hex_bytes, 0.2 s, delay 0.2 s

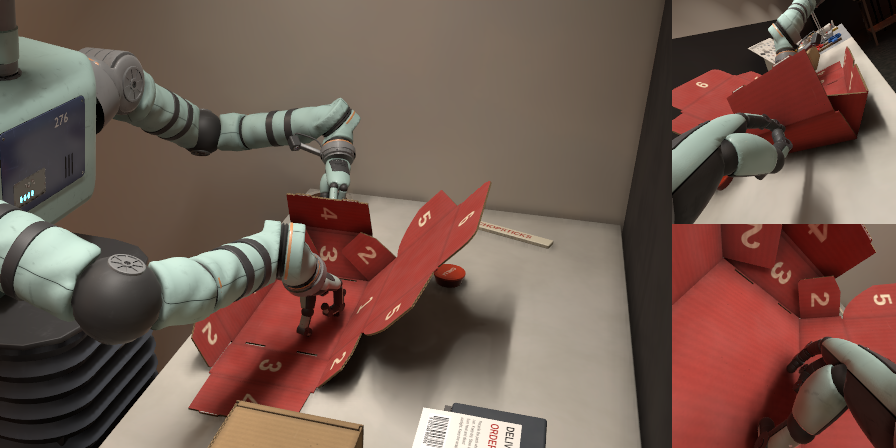R -20 662 998, 1 100 0, 63 -1 78, 38, tips 12 5 94, 13 73 95, 5 37 62. L -12 602 1245, -17 94 -30, -28 25 93, 0, tips 27 -65 80, 25 -93 101, 5 -34 54. Base. Camera 1467, 0 44 90, 100 0 0

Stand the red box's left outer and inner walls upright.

800800800800800800B938008008007F18038088008008007CE73B7E3778790A65FFF800800800800800800800800800800800800
